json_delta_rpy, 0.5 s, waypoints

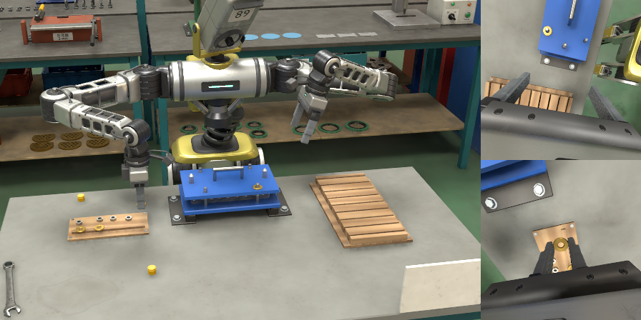R 396 -262 87, 0 0 -100, 100 1 0, 27. L 312 202 233, 1 -31 -95, -100 -1 0, 110. Base. Camera 1961 -243 1002, -88 14 -45, 16 99 1

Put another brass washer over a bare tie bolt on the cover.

{"right": {"position": {"x": -14.0, "y": 134.3, "z": 46.1}, "rotation": {"roll": 0.1, "pitch": 0.0, "yaw": 0.0}, "grip": 0.00}, "left": {"position": {"x": 0.1, "y": 0.1, "z": 0.0}}, "base": {"forward": -0.1, "left": 0.0, "turn_left": 0.0}}
